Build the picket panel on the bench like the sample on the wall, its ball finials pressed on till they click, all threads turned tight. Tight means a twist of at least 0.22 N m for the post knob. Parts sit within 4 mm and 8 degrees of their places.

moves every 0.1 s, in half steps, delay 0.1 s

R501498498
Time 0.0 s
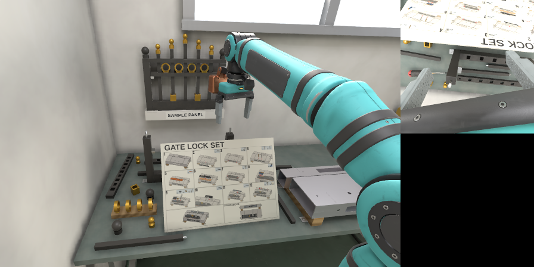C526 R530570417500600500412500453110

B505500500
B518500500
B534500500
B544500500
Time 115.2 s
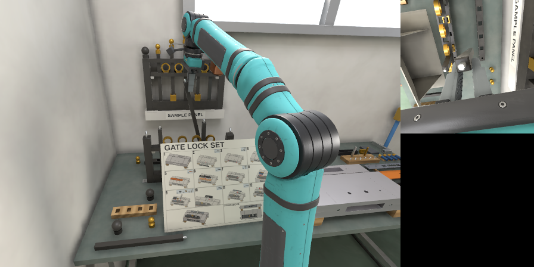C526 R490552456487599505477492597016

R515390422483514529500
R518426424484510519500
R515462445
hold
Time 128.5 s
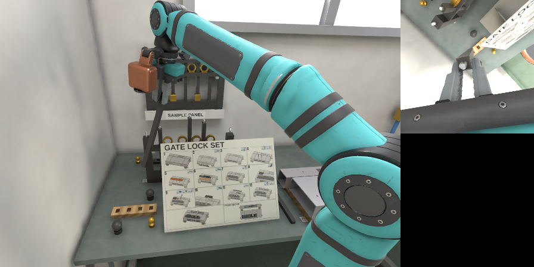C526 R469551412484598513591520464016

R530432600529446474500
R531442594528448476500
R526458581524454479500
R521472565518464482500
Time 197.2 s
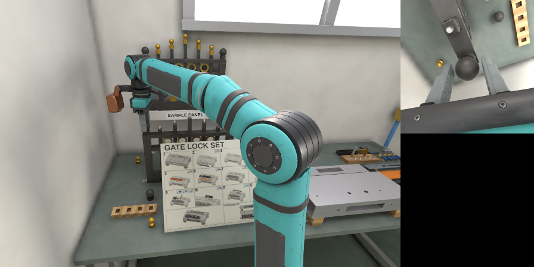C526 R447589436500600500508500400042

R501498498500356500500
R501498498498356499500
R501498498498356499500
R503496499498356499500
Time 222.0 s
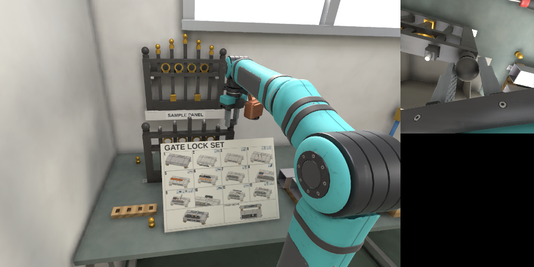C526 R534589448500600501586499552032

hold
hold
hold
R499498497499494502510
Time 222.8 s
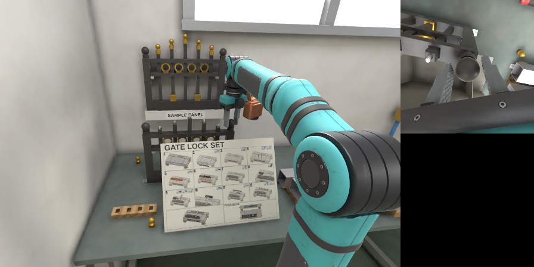C526 R534589448499600501578500563042

R501498498500356500500
R499498497500356500500
R499498497503356499500
R499498497503356499500
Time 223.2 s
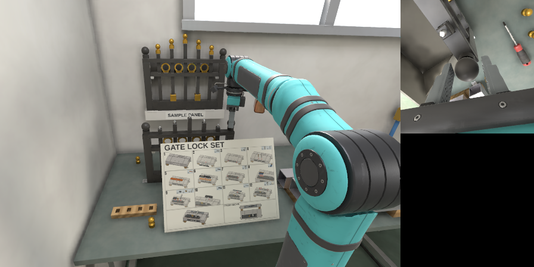C526 R534589448499600500509500600042

R499496497503356499500
R499498497500356500500
R501498498500356500500
R501498498502356501500
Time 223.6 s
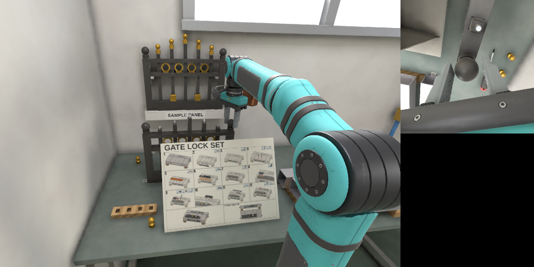C526 R534589448500600500434500575042

R501498498502356501500
R500496496502356501500
R500498496500356500500
R499498497500356500500
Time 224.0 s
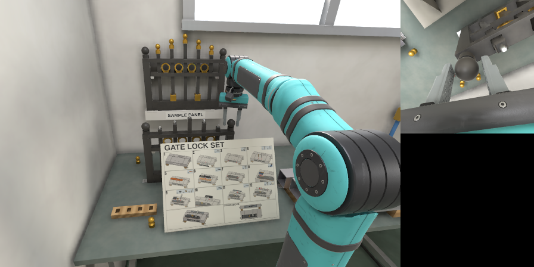C526 R534589448500600500400500504042

R501498498502356501500
R501498498502356501500
R501496498502356501500
R501498498500356500500
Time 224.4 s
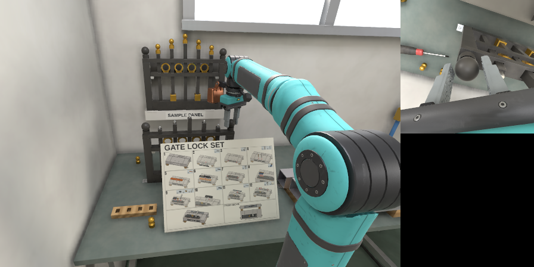C526 R534589448500600500428500430042

R499498497500356500500
R499498497500356500500
R499498497500356500500
R501498498500356500500
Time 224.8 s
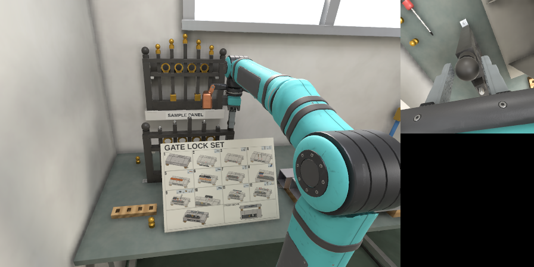C526 R534589448500600500501500400042

R501498498500356500500
R501498498500356500500
R501496498500356500500
R499498497500356500500
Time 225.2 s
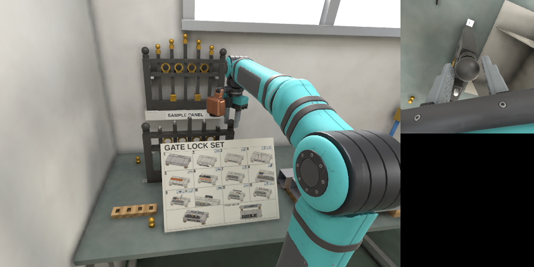C526 R534589448499600500573501432042

R499498497500396500460
R499498497500482500460
R501498498500566500465
R499498497500620500500
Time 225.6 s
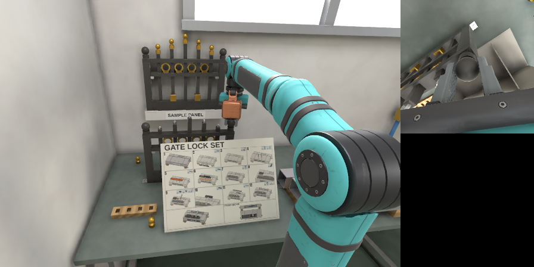C526 R534589448499600500596501472032

R499498497500640500500
R499498497500644500500
R499498497500644500500
R499498497498644499500
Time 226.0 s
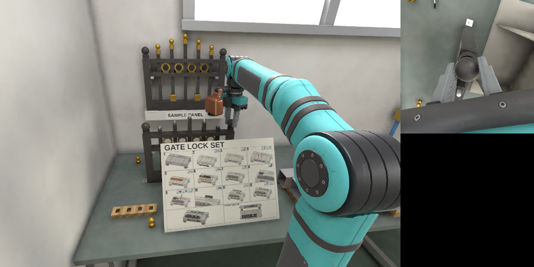C526 R534589448499600500550501414032

R499498497498644499500
R499498497500644500500
R499498497500644500500
R499498497499644502500
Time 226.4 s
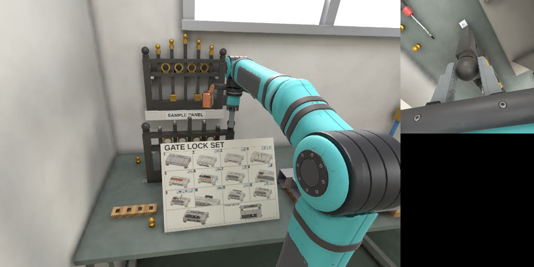C526 R534589448500600500472500404032

R499498497499644502500
R499498497500644500500
R499498497500644500500
R499498497500644500500
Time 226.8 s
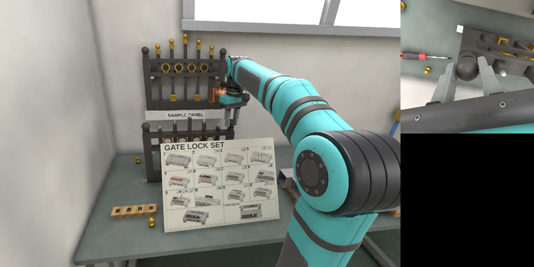C526 R534589448500600500411500454032

R499498497500644500500
R499498497500644500500
R499498497500644500500
R499498497500644500500
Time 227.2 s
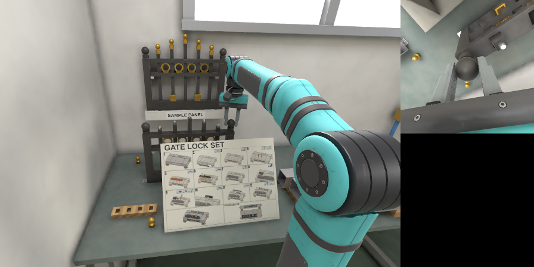C526 R534589448500600500405500533032

R499498497500646500500
R499498497500646500500
R499498497500644500500
R499498497499644502500
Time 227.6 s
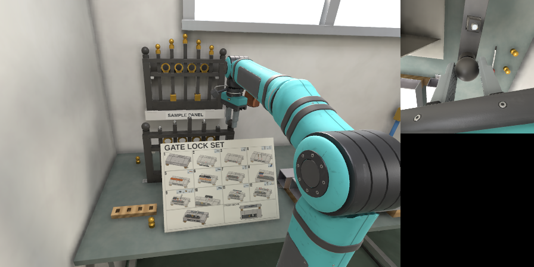C526 R534589448500600501459499591032

R499498497499644502500
R499498497499644502500
R499498497500644500500
R499498497498644499500
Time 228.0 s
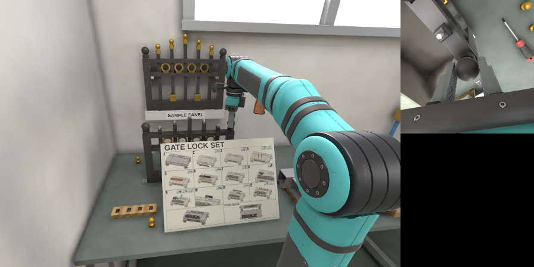C526 R534589448500600501538499593032

R499498497497642501500
R499498497499608502500
R499498497499564502500
hold
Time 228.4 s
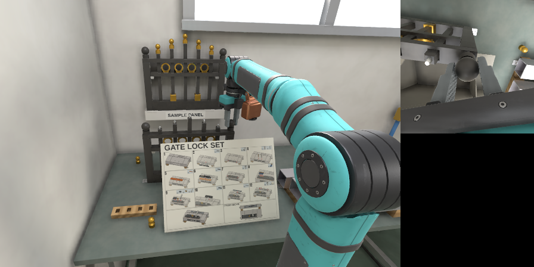C526 R534589448500600501590500545032

hold
hold
hold
R499498497500456500510
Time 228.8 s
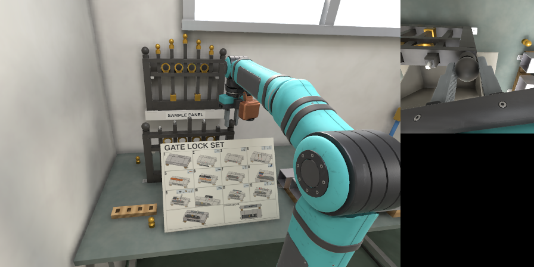C526 R534589448500600500592500539032

R499498497500410500500
R499496497500372500500
R501496498500360500500
R501496498500356500500
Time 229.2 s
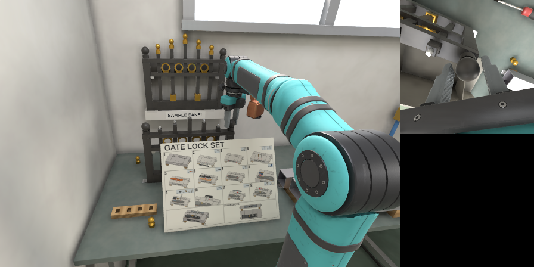C526 R534589448500600500564500577042

R501498498502356501500
R499498497502356501500
R499498497502356501500
R499498497500356500500
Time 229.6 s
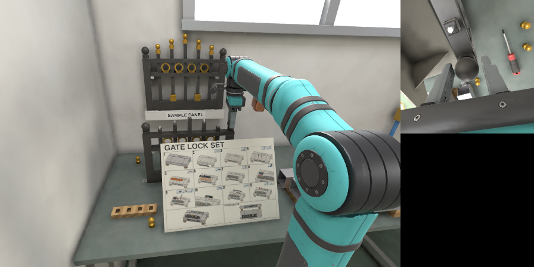C526 R534589448499600500489499599042

R499498497500356500500
R501498498502356501500
R501498498502356501500
R501498498502356501500
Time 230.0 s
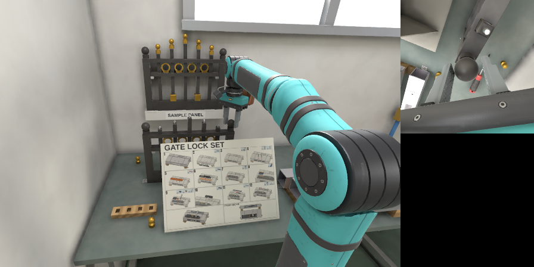C526 R534589448499600500420499560042

R499498497503356499500
R499498497502356501500
R500496496502356501500
R502496496500356500500
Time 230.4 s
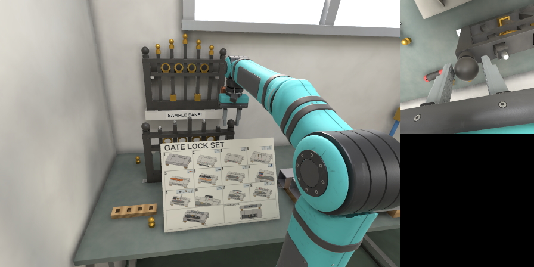C526 R534589448499600500401500484042

R501498498500356500500
R501498498500356500500
R501498498500356500500
R501498498502356501500
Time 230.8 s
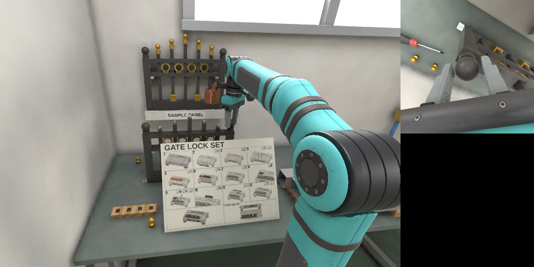C526 R534589448500600500444500417042

R499498497502356501500
R499498497500356500500
R499498497500356500500
R501498498500356500500
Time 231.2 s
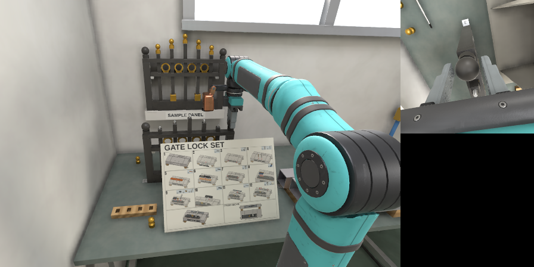C526 R534589448500600500521501402042

R501498498500356500500
R501498498500356500500
R499498497500356500500
R499498497500396500460
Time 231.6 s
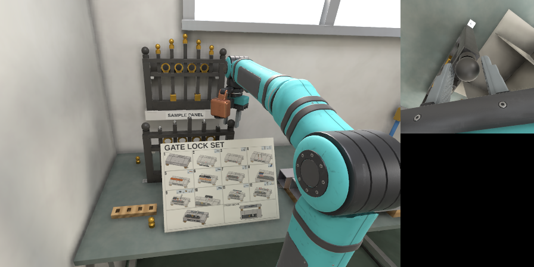C526 R534589448499600500586501448042

R499498497500480500460
R501496498500566500460
R499498497500620500490
R499498497500640500490
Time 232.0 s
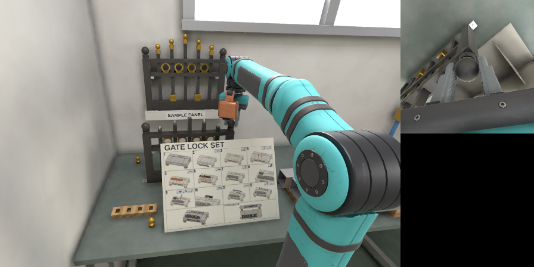C526 R534589448499600500590501457032

R499498497498644499490
R499498497498644499500
R499498497498644499500
R499498497500644500500
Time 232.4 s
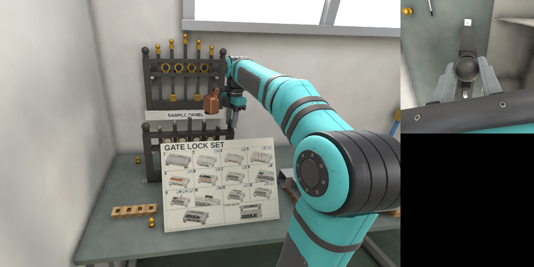C526 R534589448500600500532500405032

R499498497500644500500
R499498497500644500500
R499498497499644502500
R499498497499644502500
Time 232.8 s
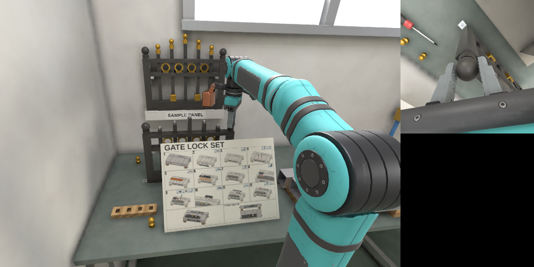C526 R534589448500600500453500411032

R499498497499644502500
R499498497500644500500
R499498497500644500500
R499498497500646500500
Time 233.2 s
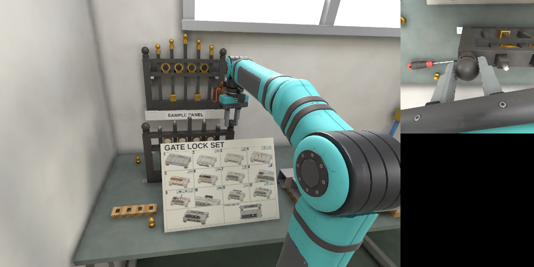C526 R534589448500600500404500473032

R499498497499646502500
R499498497499644502500
R499498497500644500500
R499498497500644500500
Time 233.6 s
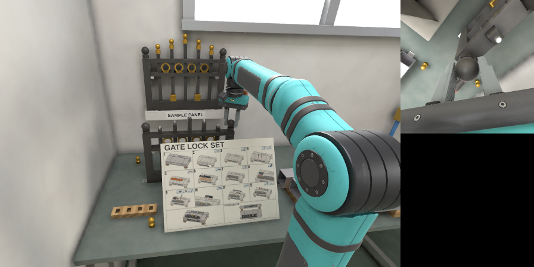C526 R534589448499600500414499551032

R499498497500644500500
R499498497500644500500
R499498497500644500500
R499498497500644500500
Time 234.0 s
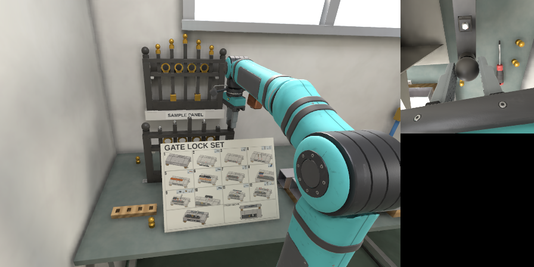C526 R534589448499600501478499598032

R499498497500644500500
R499498497499644502500
R499498497499644502500
R499498497499642502500
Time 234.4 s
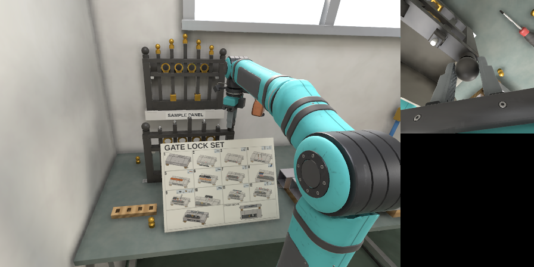C526 R534589448500600501555499583032

R499498497497608501500
R499496497497564501500
hold
hold
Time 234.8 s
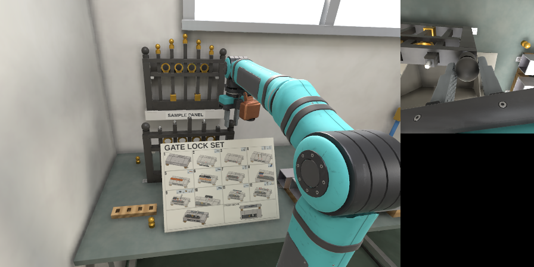C526 R534589448500600500591500540032

hold
hold
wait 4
R499494497502456501510
R499494497502410501500
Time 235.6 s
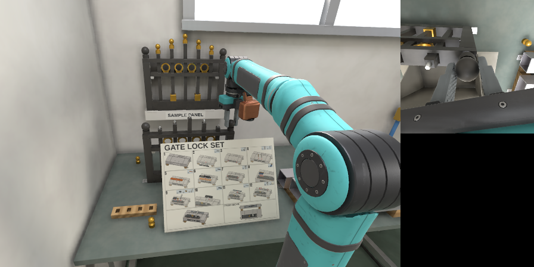C526 R534589448500600500592500539033

R499496497502372501500
R501498498500360500500
R501498498500356500500
R501498498500356500500
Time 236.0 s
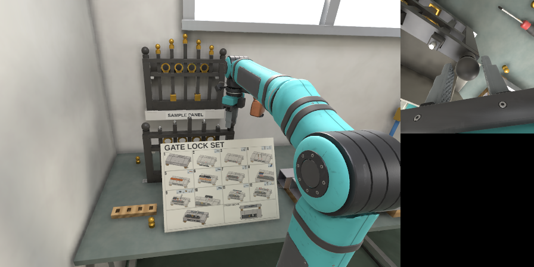C526 R534589448500600501548500588042

R499498497502356501500
R499498497502356501500
R499498497502356501500
R501498498503356499500
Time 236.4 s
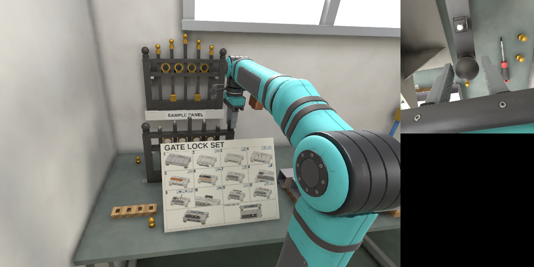C526 R534589448499600500469499595042

R501498498503356499500
R499498497503356499500
R499498497500356500500
R499498497500356500500
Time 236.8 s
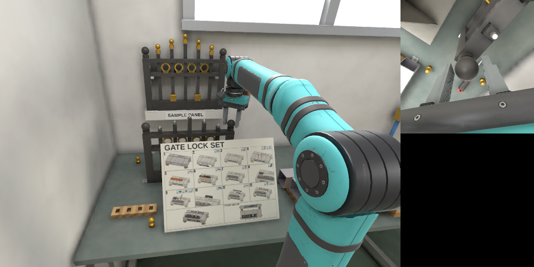C526 R534589448499600501410499543042

R501498498500356500500
R501496498502356501500
R502496496502356501500
R501498498502356501500
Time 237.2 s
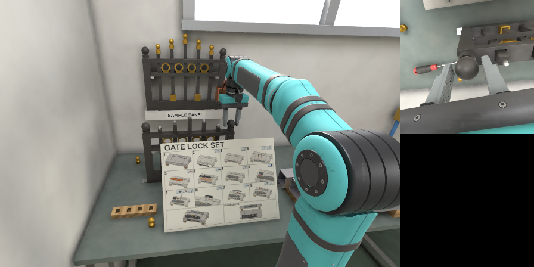C526 R534589448499600500407500464042

R499498497500356500500
R499498497500356500500
R499498497500356500500
R501498498502356501500
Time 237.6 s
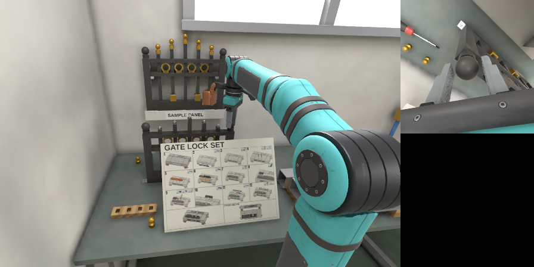C526 R534589448500600500462500408042

R501498498502356501500
R501498498500356500500
R501498498500356500500
R499498497501356498500
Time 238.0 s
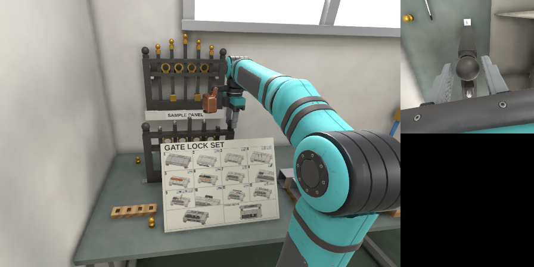C526 R534589448499600500541501409042

R499498497500356500500
R499496497501356498500
R501498498500396500460
R501498498500482500460
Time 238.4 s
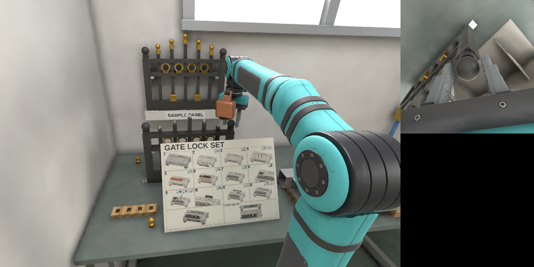C526 R534589448500600500594501466042

R501498498500566500460
R499498497500620500500
R499498497500640500500
R499498497500644500500
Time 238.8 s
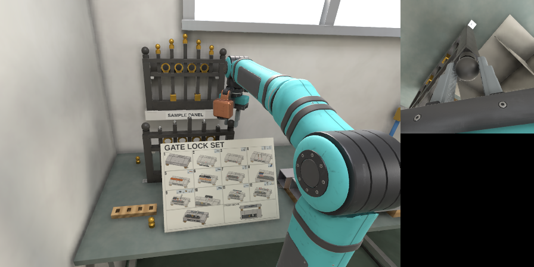C526 R534589448500600500580501440033

R499498497500644500500
R499498497499644502500
R499498497499644502500
R499498497499644502500
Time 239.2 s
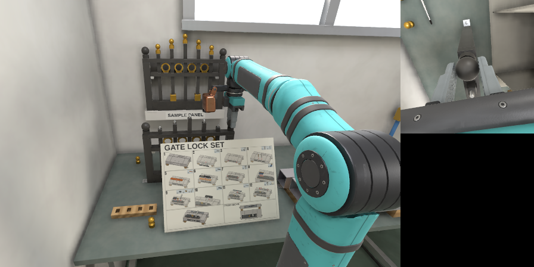C526 R534589448500600501512501401033

R499498497497644501500
R499498497497644501500
R498498499497644501500
R498498499500644500500
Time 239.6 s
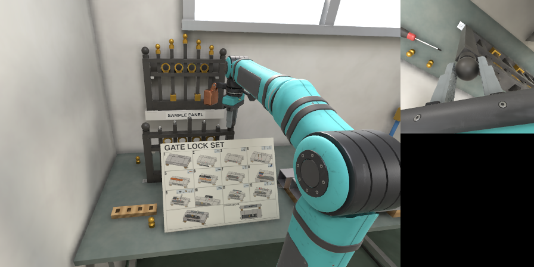C526 R534589448499600500436500423033

R498498499500644500500
R498498499500644500500
R498498499500644500500
R498498499500644500500
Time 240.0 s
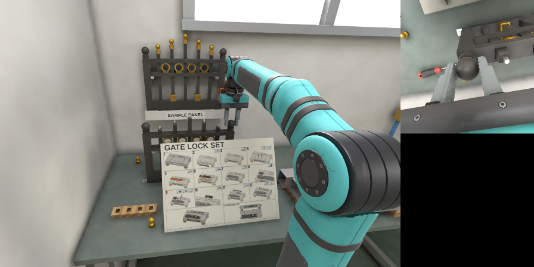C526 R534589448499600500400499493033

R498498499500644500500
R500498500500644500500
R500498500500644500500
R500498500500646500500
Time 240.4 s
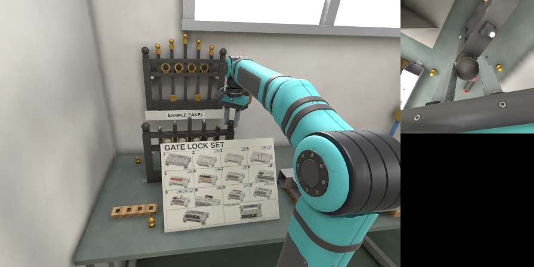C526 R534589448499600500426499567033

R501498498500646500500
R501498498500644500500
R501498498500644500500
R501498498500644500500
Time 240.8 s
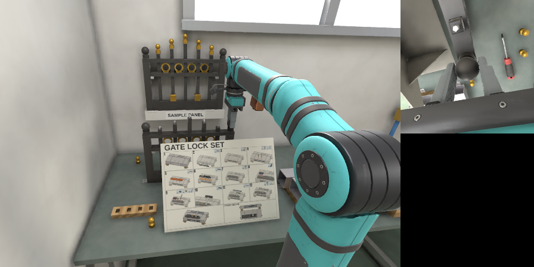C526 R534589448499600501498499600033

R499498497498644499500
R499498497497644501500
R499498497499642502500
R499498497499608502500
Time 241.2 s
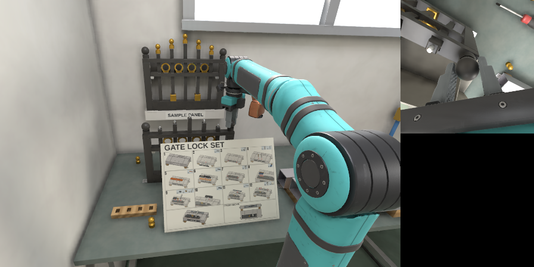C526 R534589448500600501571499570033

R499498497499564502500
hold
hold
hold
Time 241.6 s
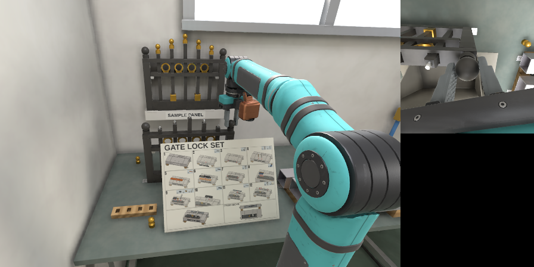C526 R534589448500600501592499539033

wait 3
R499500497
hold
hold
R499500497499456502510
R499500497499410502500
R499498497500372500500
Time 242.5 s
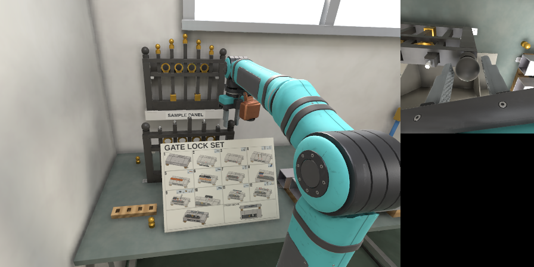C526 R534589448500600501588500548043

R501498498500360500500
R499498497502356501500
R501498498502356501500
R499498497502354501500
